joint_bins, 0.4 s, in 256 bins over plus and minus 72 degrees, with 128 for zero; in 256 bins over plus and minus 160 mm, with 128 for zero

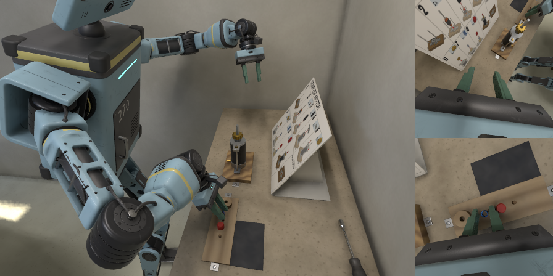R joints 76 48 -99 124 -151 80 101, 402 -214 34, 44 -11 -89, -23 -97 0, 24. L joints 85 55 -57 91 -80 84 -44, 528 277 270, 12 -50 -86, -97 -22 0, 43. Torso joints 487. Base. Camera 455 -745 695, -11 81 -57, 99 8 -9

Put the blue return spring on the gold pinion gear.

128 128 128 128 128 128 128 3 128 128 128 128 128 128 128 99 128 128 128 128
